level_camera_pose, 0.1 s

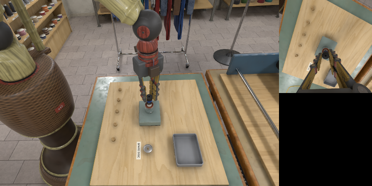R 9 488 471, 0 100 0, 90 0 44, 26. Camera 623, -4 71 71, 100 6 0
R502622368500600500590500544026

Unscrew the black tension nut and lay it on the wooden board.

R502622368500600500558500582021
